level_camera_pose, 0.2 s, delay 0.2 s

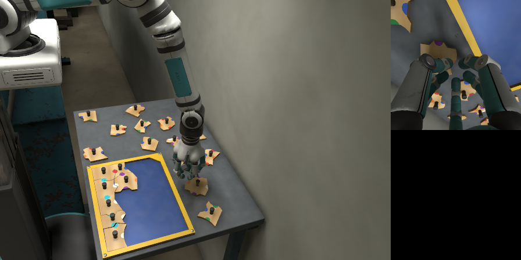R 42 836 822, 0 100 0, -45 0 89, 26, tips 0 -21 147, 20 -6 146, 12 17 146, -12 17 146, -20 -7 146. Base. Camera 1751, 5 62 79, 100 -9 0
R510709455500600500455500589026t500500500i500500500m500500500r500500500l500500500 B500500500

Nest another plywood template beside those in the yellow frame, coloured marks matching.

R521710456500600500431500572026
